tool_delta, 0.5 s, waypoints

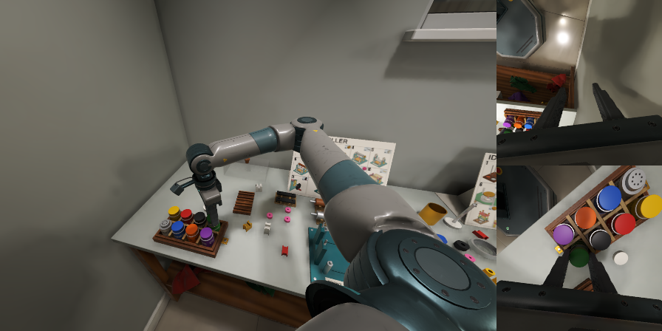R -131 515 381, 0 100 0, -51 0 86, 40. L -552 339 -17, -3 96 26, -99 0 -10, 58. Base. Head -36 36. Camera 608, 0 59 81, 100 0 0

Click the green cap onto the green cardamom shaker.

R500499522500500500490 L500500500 B500500500 E501500
